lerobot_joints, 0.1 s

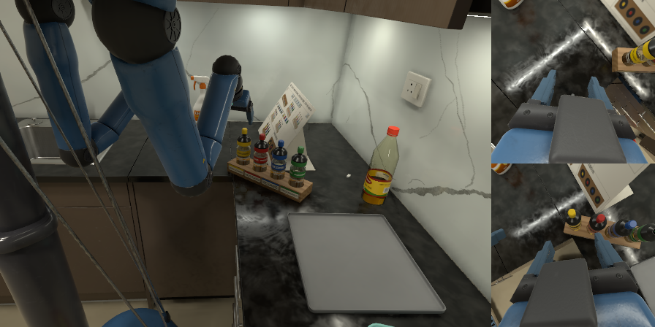R joints -30 17 117 0 -100 0, 532 47 259, 49 29 -82, 51 -86 0, 80. L joints 19 -7 130 12 -87 -16, 480 308 183, 62 0 -79, 0 -100 0, 64. Torso joints 776. Base. Camera -138 -650 616, 63 61 -48, 71 -70 5
{"right_j1.pos": -30.0, "right_j2.pos": 17.5, "right_j3.pos": 117.4, "right_j4.pos": 0.2, "right_j5.pos": -100.2, "right_j6.pos": -0.3, "right_grip.pos": 85, "left_j1.pos": 19.4, "left_j2.pos": -7.1, "left_j3.pos": 130.4, "left_j4.pos": 11.9, "left_j5.pos": -86.9, "left_j6.pos": -15.9, "left_grip.pos": 68, "t1.pos": 776.2, "forward.pos": 0.0, "left.pos": 0.0, "turn_left.pos": 0.0}

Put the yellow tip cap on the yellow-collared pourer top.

{"done": true}
